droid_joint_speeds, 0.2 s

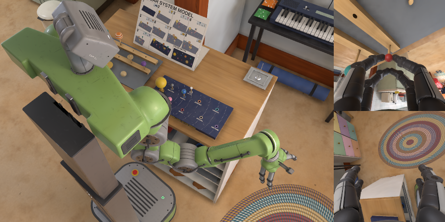R joints 52 -10 54 85 132 132 -94, 378 -573 1076, 26 -33 -91, -96 6 -29, 126, tips 18 -74 147, 18 74 147, -18 74 147, -18 -74 147. L joints 51 15 12 76 152 85 71, 442 667 928, 29 45 -85, -84 55 0, 13, tips 18 13 146, 18 -17 146, -18 -4 146, -18 6 146. Torso joints 815. Base. Camera -215 -575 2260, 36 37 -85, 67 -74 -3

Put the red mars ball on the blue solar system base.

[0.00, 0.00, 0.00, 0.00, 0.00, 0.00, 0.00, 0.00, 0.000, 0.000, 0.000, 0.000, 0.000, 0.000, 0.000, 0.000, 0.000, 0.000, 0.000, 0.000, 0.00, -0.02, 0.06, 0.05, -0.04, 0.11, -0.05, 1.00, 0.000, 0.000, 0.000, 0.000, 0.000, 0.000, 0.000, 0.000, 0.000, 0.000, 0.000, 0.000, 0.000, 0.000, 0.000, 0.00]
